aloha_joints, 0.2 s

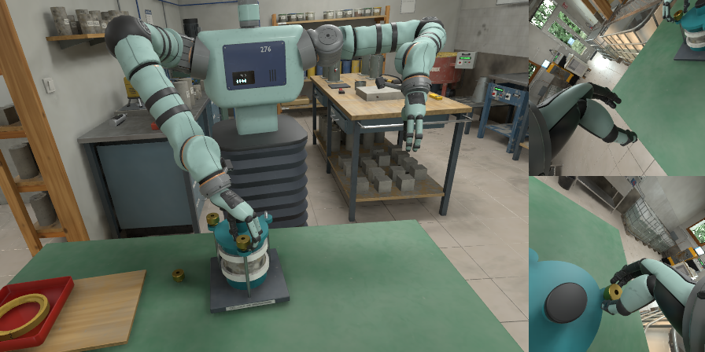R joints 99 35 -134 84 44 -3 82, 540 -109 174, 1 -1 -100, 75 66 0, 31, tips 13 17 105, 20 61 105, 5 61 105. L joints 40 90 -46 123 85 -57 48, 422 312 302, 0 0 -100, -94 33 0, 56, tips 13 -5 105, 21 -73 106, 6 -73 105. Torso joints 428. Base. Camera 1098 -128 574, -90 11 -42, 16 99 -7
[0.702, 1.579, -0.795, 2.148, 1.485, -0.992, 0.837, 0.69, 0.013, -0.005, 0.105, 0.021, -0.073, 0.106, 0.006, -0.073, 0.105, 1.735, 0.612, -2.341, 1.460, 0.775, -0.059, 1.436, 0.39, 0.013, 0.017, 0.105, 0.020, 0.061, 0.105, 0.005, 0.061, 0.105, 0.428, 0.000, 0.000, 0.000]

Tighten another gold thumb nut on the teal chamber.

[0.705, 1.578, -0.796, 2.148, 1.487, -0.996, 0.838, 0.70, 0.013, -0.005, 0.105, 0.021, -0.073, 0.106, 0.006, -0.073, 0.105, 1.709, 0.547, -2.427, 1.211, 0.301, 0.537, 1.266, 0.39, 0.013, 0.018, 0.105, 0.020, 0.061, 0.105, 0.005, 0.061, 0.105, 0.427, 0.000, 0.000, 0.000]
